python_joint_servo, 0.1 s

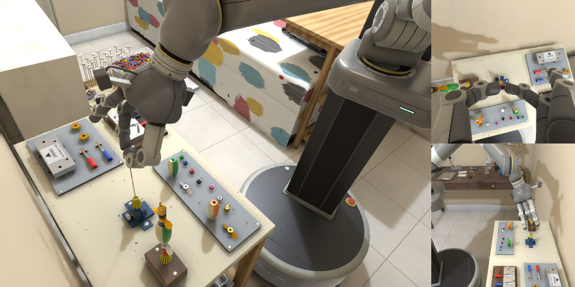R joints -23 54 -72 103 63 54 24, 654 -311 217, 40 -25 -88, -47 -88 4, 6, tips 0 -17 158, 30 99 175, 0 12 160, -30 108 170. Torso joints 761. Base. Camera 888 0 623, -62 -34 -71, -56 82 9
arm.servo_j([-0.398, 0.937, -1.258, 1.794, 1.104, 0.951, 0.413])
arm.gripper.move(0.006)
arm.move_thumb(0.000, -0.017, 0.158)
arm.move_index(0.030, 0.099, 0.175)
arm.move_middle(0.000, 0.012, 0.160)
arm.move_ring(-0.030, 0.108, 0.170)
torso.move(0.761)
base.move(0.000, 0.000, 0.000)

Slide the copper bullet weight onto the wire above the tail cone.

arm.servo_j([-0.375, 0.966, -1.205, 1.810, 1.186, 0.901, 0.376])
arm.gripper.move(0.000)
arm.move_thumb(0.000, -0.012, 0.155)
arm.move_middle(0.000, 0.005, 0.156)
